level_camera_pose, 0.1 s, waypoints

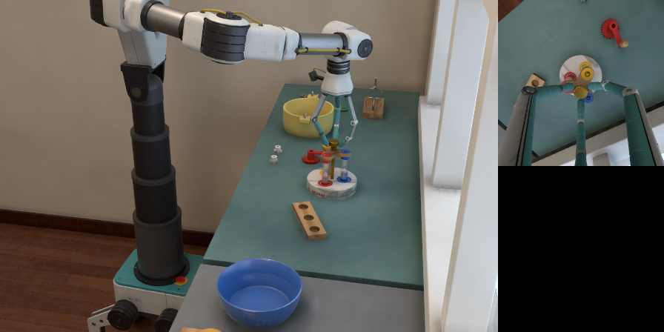R 227 780 1620, 0 100 0, 96 0 29, 32, tips 0 -22 200, 20 11 199, -20 11 200. Base. Camera 927, 0 47 88, 100 1 0
R557695655500600500596500529032t500500500i500500500m500500500 B500500500

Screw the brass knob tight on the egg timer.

R557695655500600500596500529024t500506500i496498500m504497500
